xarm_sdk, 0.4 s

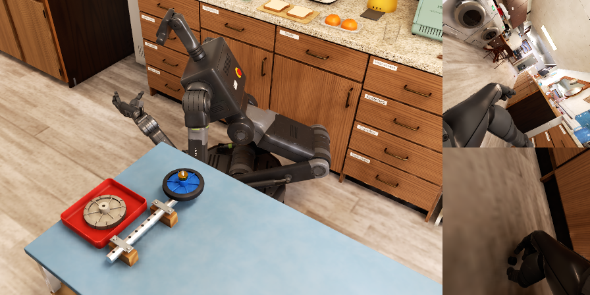R 194 -283 20, -36 17 -92, 4 -98 -19, 18, tips 15 25 124, 15 72 125, 6 43 74, -10 40 66, -22 39 59. L 482 77 754, 14 -98 11, -99 -14 5, 96, tips 15 12 123, 21 -106 124, 4 -106 125, -13 -107 122, -28 -104 102. Base. Camera -159 1683 1899, 11 -75 -66, -99 -14 0
right.set_servo_cartesian([194.0, -283.3, 19.6, -168.1, 20.0, 6.6])
right.set_gripper_position(159)
right.move_thumb(15.1, 24.6, 124.1)
right.move_index(15.0, 71.8, 125.2)
right.move_middle(5.7, 43.3, 74.0)
right.move_ring(-9.8, 40.1, 66.5)
right.move_little(-21.7, 38.9, 59.2)
left.set_servo_cartesian([482.3, 76.7, 754.3, 26.5, -83.2, 71.6])
left.set_gripper_position(850)
left.move_thumb(15.0, 12.0, 123.1)
left.move_index(21.1, -105.7, 124.2)
left.move_middle(4.0, -106.2, 125.3)
left.move_ring(-12.5, -106.9, 121.5)
left.move_little(-28.1, -104.4, 102.2)
base.move(0.0, 0.0, 0.0)

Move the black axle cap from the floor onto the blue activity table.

right.set_servo_cartesian([194.1, -282.8, 16.5, -168.0, 20.0, 6.7])
right.set_gripper_position(92)
right.move_thumb(15.2, 29.3, 124.4)
right.move_index(14.9, 66.4, 125.1)
right.move_middle(5.6, 43.5, 74.3)
right.move_ring(-9.9, 40.1, 66.5)
right.move_little(-21.1, 38.8, 58.4)
left.set_servo_cartesian([482.4, 76.6, 754.1, 26.1, -83.2, 72.0])
